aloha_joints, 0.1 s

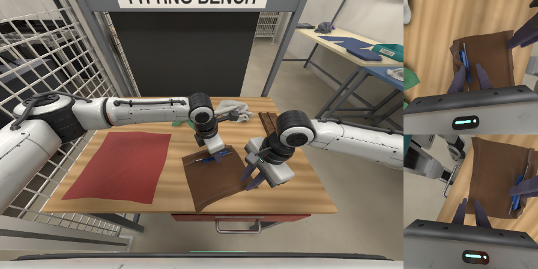R joints 69 52 -79 128 81 -86 -35, 331 -157 909, -5 13 -99, 94 34 0, 24. L joints 82 14 -93 94 79 -71 11, 442 -59 908, 9 -24 -97, -94 -34 0, 34. Torso joints 402. Base. Head 0 49. Camera 149 0 1368, 66 0 -75, 0 -100 0
[1.432, 0.241, -1.622, 1.644, 1.379, -1.241, 0.193, 0.26, 1.202, 0.913, -1.387, 2.237, 1.406, -1.506, -0.618, 0.19, 0.402, 0.000, 0.000, 0.000, -0.001, 0.850]

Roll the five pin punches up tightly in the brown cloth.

[1.455, 0.274, -1.605, 1.744, 1.392, -1.282, 0.257, 0.21, 1.202, 0.912, -1.387, 2.237, 1.406, -1.506, -0.617, 0.19, 0.402, 0.000, 0.000, 0.000, -0.001, 0.849]
